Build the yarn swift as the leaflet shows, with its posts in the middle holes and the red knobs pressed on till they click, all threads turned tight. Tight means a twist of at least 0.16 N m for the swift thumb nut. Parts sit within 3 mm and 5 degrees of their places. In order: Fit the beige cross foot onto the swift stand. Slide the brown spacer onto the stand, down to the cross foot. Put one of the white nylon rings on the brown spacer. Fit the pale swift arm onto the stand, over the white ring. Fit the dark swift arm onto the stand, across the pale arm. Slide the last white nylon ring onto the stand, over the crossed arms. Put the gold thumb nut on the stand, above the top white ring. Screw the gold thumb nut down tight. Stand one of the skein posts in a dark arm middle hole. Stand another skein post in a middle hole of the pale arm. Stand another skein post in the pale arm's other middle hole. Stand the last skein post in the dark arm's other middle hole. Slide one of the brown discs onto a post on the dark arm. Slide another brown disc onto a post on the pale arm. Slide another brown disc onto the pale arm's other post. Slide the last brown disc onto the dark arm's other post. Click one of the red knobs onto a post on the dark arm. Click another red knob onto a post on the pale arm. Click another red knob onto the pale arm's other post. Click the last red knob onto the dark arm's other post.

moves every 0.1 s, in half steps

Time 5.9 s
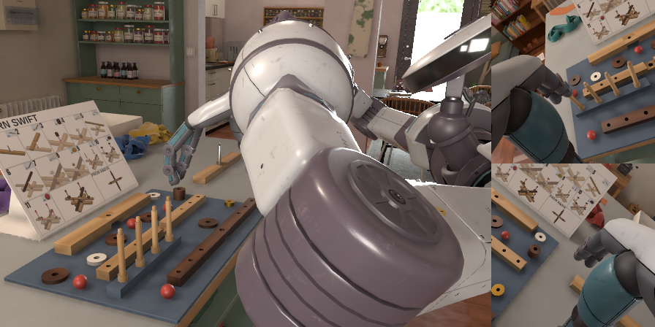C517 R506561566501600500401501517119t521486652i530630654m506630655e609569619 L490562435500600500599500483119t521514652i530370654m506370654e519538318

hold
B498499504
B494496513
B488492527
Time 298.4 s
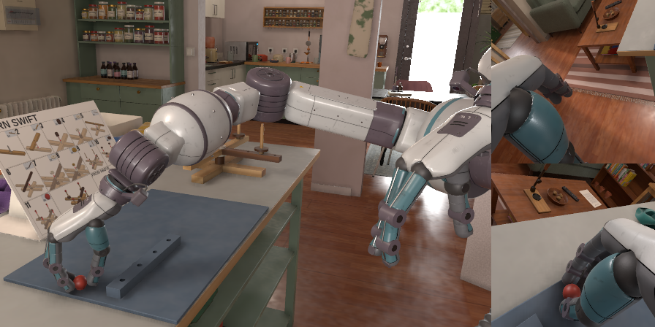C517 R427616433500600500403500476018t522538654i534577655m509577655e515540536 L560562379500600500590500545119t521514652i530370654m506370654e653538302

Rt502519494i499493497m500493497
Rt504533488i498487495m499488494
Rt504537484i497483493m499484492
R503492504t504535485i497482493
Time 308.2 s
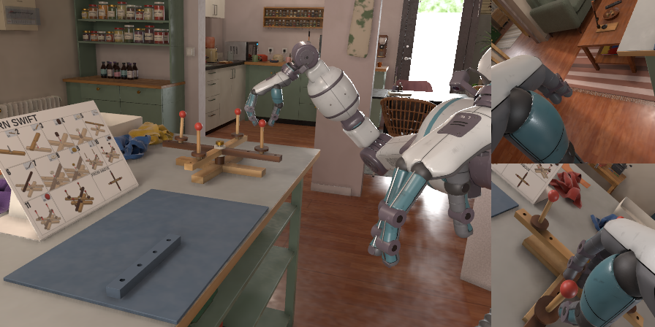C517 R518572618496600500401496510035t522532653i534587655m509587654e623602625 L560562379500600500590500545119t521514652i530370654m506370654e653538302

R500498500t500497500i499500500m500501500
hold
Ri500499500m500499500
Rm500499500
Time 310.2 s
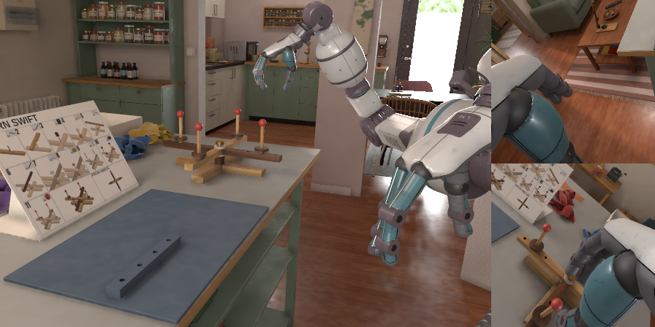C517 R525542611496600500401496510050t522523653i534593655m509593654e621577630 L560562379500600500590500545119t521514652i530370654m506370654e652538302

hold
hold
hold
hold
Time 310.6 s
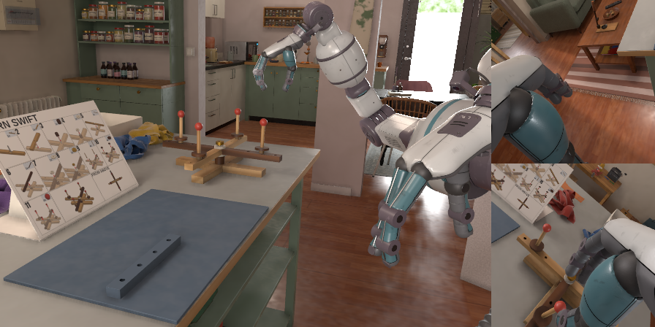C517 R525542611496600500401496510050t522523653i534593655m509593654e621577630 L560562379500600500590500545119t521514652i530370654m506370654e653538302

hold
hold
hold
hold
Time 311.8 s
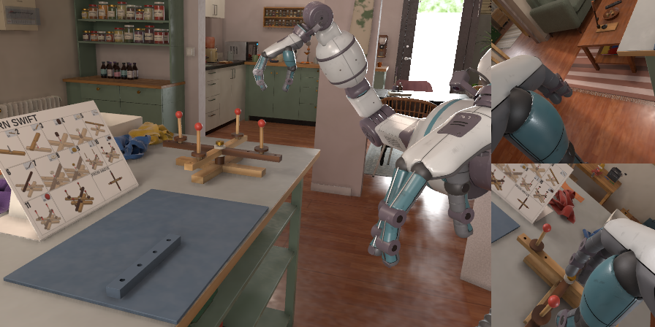C517 R525542611496600500401496510050t522523653i534593655m509593654e621577630 L560562379500600500590500545119t521514652i530370654m506370654e653538302

hold
hold
hold
hold
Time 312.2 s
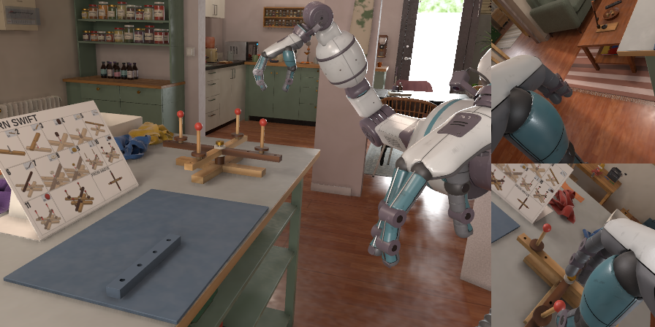C517 R525542611496600500401496510050t522523653i534593655m509593654e621577630 L560562379500600500590500545119t521514652i530370654m506370654e653538302

hold
hold
hold
hold
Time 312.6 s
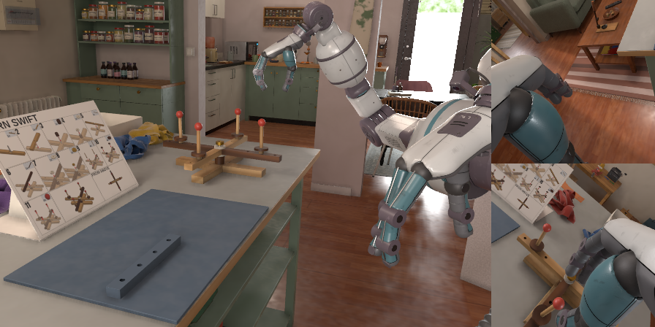C517 R525542611496600500401496510050t522523653i534593655m509593654e621577630 L560562379500600500590500545119t521514652i530370654m506370654e653538302

hold
hold
hold
hold
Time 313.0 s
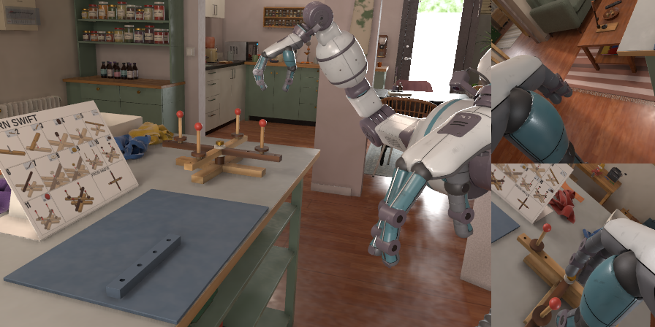C517 R525542611496600500401496510050t522523653i534593655m509593654e621577630 L560562379500600500590500545119t521514652i530370654m506370654e653538302

hold
hold
hold
hold
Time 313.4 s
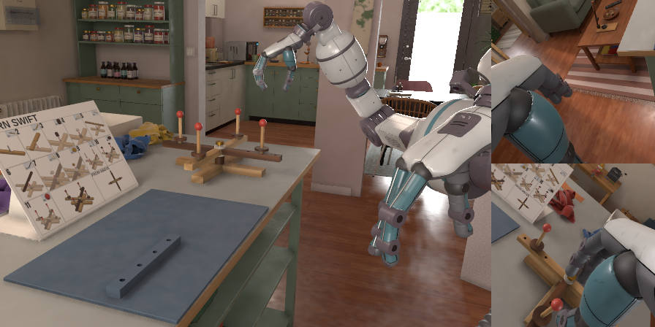C517 R525542611496600500401496510050t522523653i534593655m509593654e621577630 L560562379500600500590500545119t521514652i530370654m506370654e653538302

hold
hold
hold
hold
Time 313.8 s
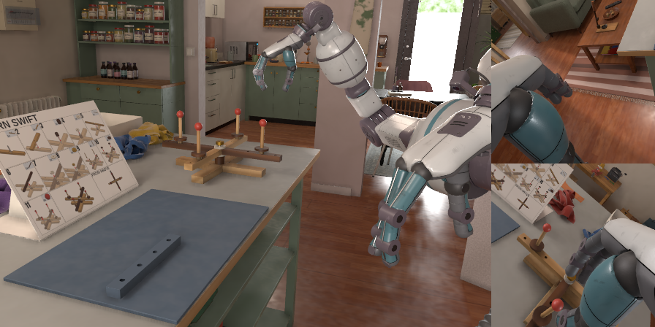C517 R525542611496600500401496510050t522523653i534593655m509593654e621577630 L560562379500600500590500545119t521514652i530370654m506370654e653538302

hold
hold
hold
hold
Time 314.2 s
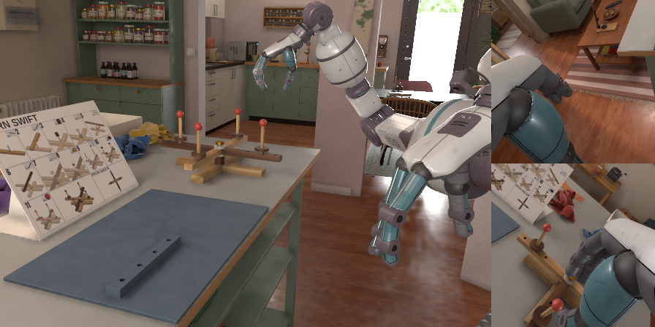C517 R525542611496600500401496510050t522523653i534593655m509593654e621577630 L560562379500600500590500545119t521514652i530370654m506370654e653538302

done
